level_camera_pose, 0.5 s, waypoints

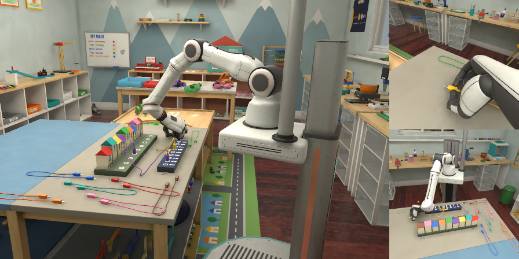R -103 580 1831, -5 88 47, 100 1 9, 0, tips 25 51 154, 26 81 156, 9 61 96, -14 57 86, -30 57 78. Base. Camera 1338, 0 28 96, 100 -2 0
R474645708495588547600501509000t500500500i500500500m500500500r500500500l500500500 B500500500

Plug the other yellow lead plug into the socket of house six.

R474628708488590542598516494000t501505498i501494497m500501495r499502494l500502495
